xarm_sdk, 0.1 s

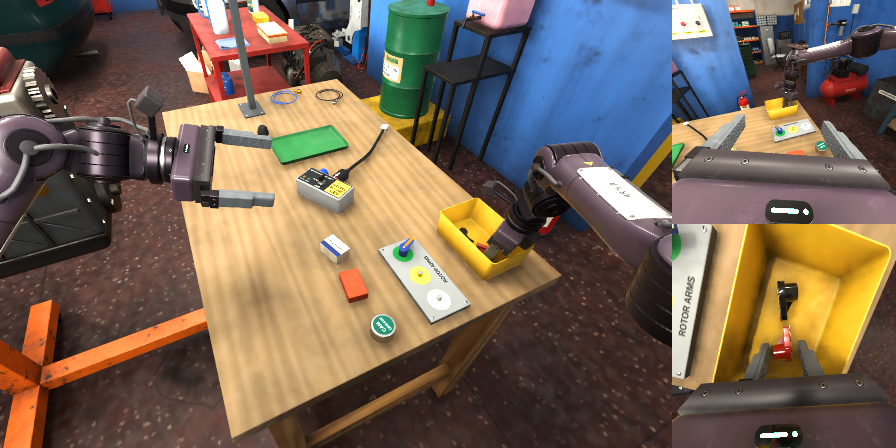R 695 -232 24, 16 15 -98, 86 -51 6, 40. L 516 206 318, 37 -89 -25, -93 -34 -16, 110. Camera 136 18 619, 69 14 -71, 20 -98 0
right.set_servo_cartesian([695.1, -232.3, 24.1, 176.5, -12.0, 59.8])
right.set_gripper_position(311)
left.set_servo_cartesian([516.2, 206.3, 318.3, -147.6, -72.8, -101.1])
left.set_gripper_position(850)

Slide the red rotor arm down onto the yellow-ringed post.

right.set_servo_cartesian([695.1, -232.4, 24.1, 176.5, -12.0, 59.8])
right.set_gripper_position(10)
left.set_servo_cartesian([516.2, 206.4, 318.4, -147.4, -72.7, -101.3])
